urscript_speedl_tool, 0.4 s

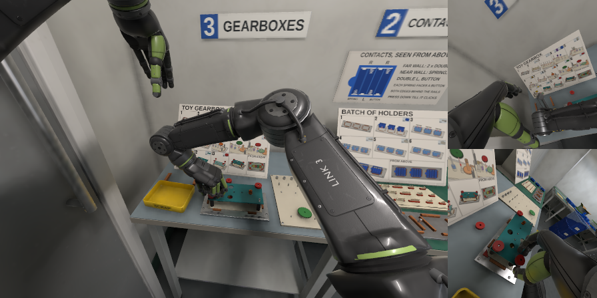R -41 385 386, 3 100 0, 100 -3 -10, 30, tips 15 24 125, 24 69 125, 6 69 125, -10 41 66, -22 39 59. L -138 59 389, 0 100 -1, 10 -1 -100, 96, tips 15 12 123, 21 -106 124, 4 -106 125, -13 -107 122, -28 -104 102. Base. Camera 446, 0 50 87, 100 0 0

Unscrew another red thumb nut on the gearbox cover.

speedl(in_tool([-0.002, 0.001, 0.000, 0.00, 0.00, 0.00]), a=5) # right
rq_move(200) # right
set_thumb([0.000, 0.015, 0.000]) # right
set_index([0.000, -0.009, 0.002]) # right
set_middle([0.000, -0.008, 0.003]) # right
set_ring([0.000, 0.000, 0.000]) # right
set_little([0.000, 0.000, 0.000]) # right
speedl(in_tool([0.001, 0.000, 0.000, 0.00, 0.00, 0.00]), a=5) # left
rq_move(0) # left
set_thumb([0.000, 0.000, 0.000]) # left
set_index([0.000, 0.000, 0.000]) # left
set_middle([0.000, 0.000, 0.000]) # left
set_ring([0.000, 0.000, 0.000]) # left
set_little([0.000, 0.000, 0.000]) # left
set_base([0.000, 0.000, 0.000])
